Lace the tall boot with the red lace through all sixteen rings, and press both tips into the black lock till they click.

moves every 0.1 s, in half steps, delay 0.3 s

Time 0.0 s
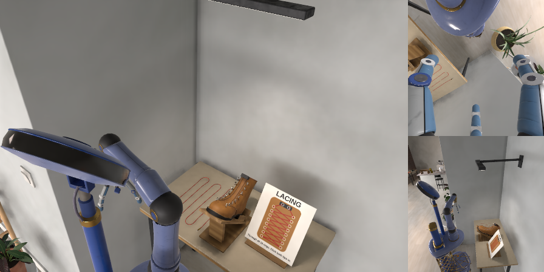C536 R422740480500600500403500523142t500418647i571541647m429541647e475690419

hold
R500494500
R500480500e500482500
R500464500e500464500
R500454500e500454500
R502454501e500456500
R500460500e500458500
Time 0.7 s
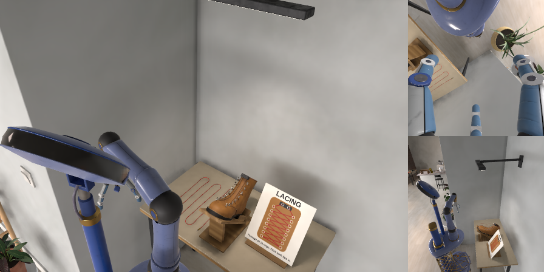C536 R422735480500600501403499523142t500418647i571541647m429541647e475687419

R500474500e501468498
hold
hold
hold
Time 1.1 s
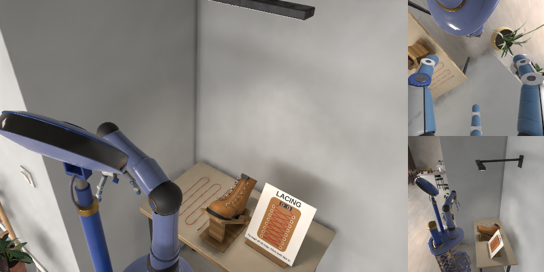C536 R422727480500600500403500523142t500418647i571541647m429541647e475678419

hold
hold
B501501497
B504504487
B508509472
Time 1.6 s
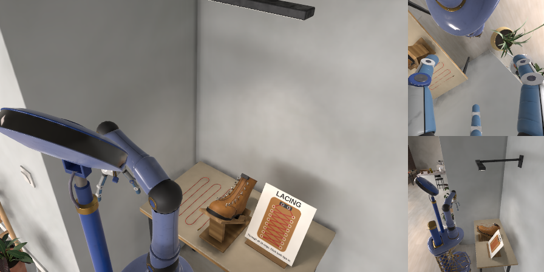C536 R422727480500600501403500523142t500418647i571541647m429541647e475678419

B512513456
B515517443
B518520435
B520521430
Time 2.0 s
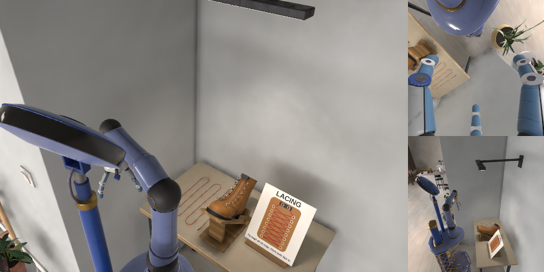C536 R425727486500600501405500530142t500418647i571541647m429541647e473678422

B521521428
B519520432
B517519439
B514516449
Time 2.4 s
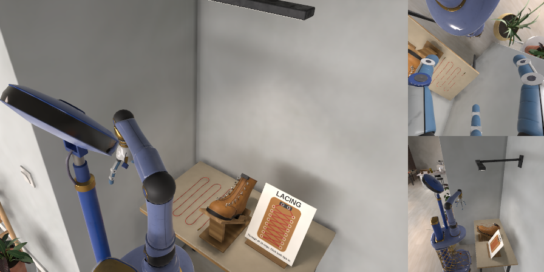C536 R435727503500600501413500549142t500418647i571541647m429541647e469678431

B510511463
B506506480
hold
hold
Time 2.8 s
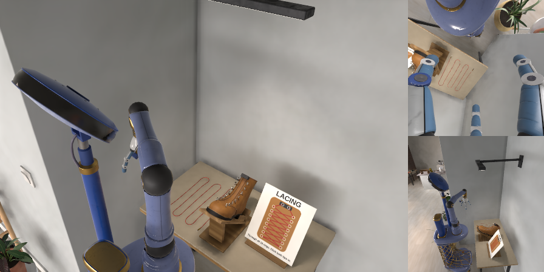C536 R445727515500600500421500562142t500418647i571541647m429541647e467678437

hold
hold
hold
hold
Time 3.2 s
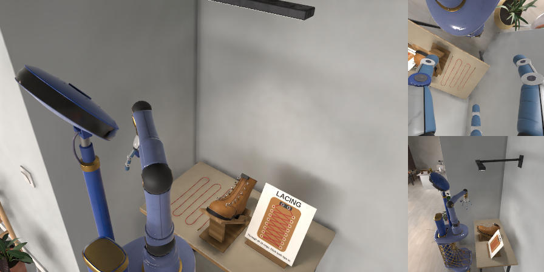C536 R445727515500600501422500562142t500418647i571541647m429541647e467678438

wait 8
R518512504t500505500i495497500m505497500
R539526511t500511500i491495500m509495500
R560538518t500512500i490494500m510494500
R576548521t500510500i491495500m509495500
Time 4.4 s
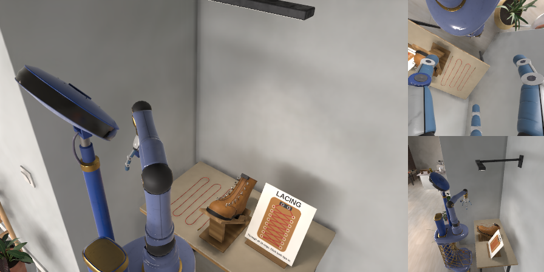C536 R446728515500600501422500562142t500419647i570540647m430540647e467678438

R582554522t500507500i491495500m509495500
R584554522t500505500i491495500m509495500
R583554524t500505500i491495500m509495500
R583554524501502498500t500506500i491495500m509495500
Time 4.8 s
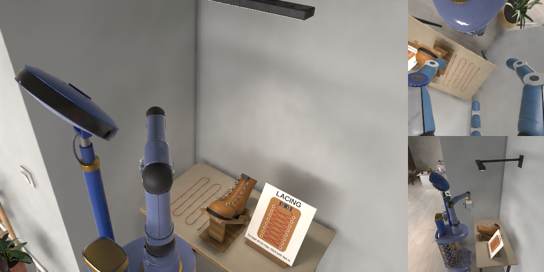C536 R461738520499600500422499562117t500433647i558533647m442533647e467678439

R586556523t500507500i491495500m509495500
R586556523t500508500i491494500m509494500
R586556523t500508500i490494499m510494499
R583554524t500508500i490494495m510494495
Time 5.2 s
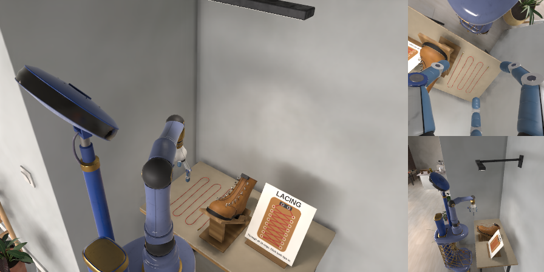C536 R479750525499600500422500563096t500440647i547527647m453527647e467678445

R582552523t500508499i489494490m511494490
R578550522t500508500i489494487m511494487
R562540517t500510495i490495490m510495490
R541526512t500512491i492496495m508496495
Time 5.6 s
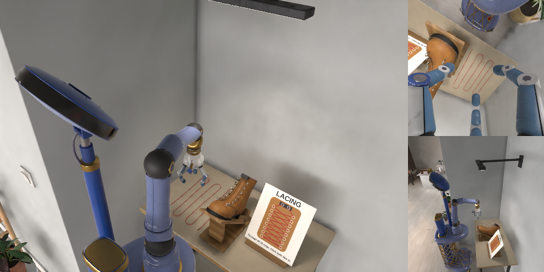C536 R497761530499600500422500563070t500450647i534520642m466520642e467678458

R519514506t500512488i497498498m503498498
R505504502t500512490i497498499m503498499
Rt500509494
Rt500504501i496498498m504498498
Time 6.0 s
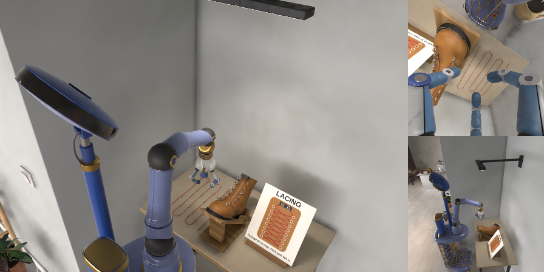C536 R506768532500600500422500563045t500464638i524514633m476514633e468680466

R500500500i490494495m510494495
Rt500496501i500500501m500500501
Rt500500497
R497502503500506500500t500506497i502501503m498501503
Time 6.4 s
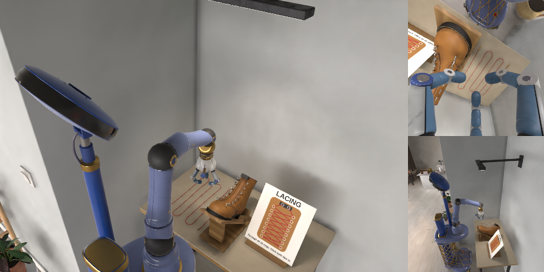C536 R507768532500600500422500563031t500471636i518511630m482511630e468680466

R483512512500524500500t500510498i497498501m503498501
R468526523500542500500t500507500
R453538531500562500500t500505500i495497500m505497500
R449548536500574500500t500504500i496498500m504498500
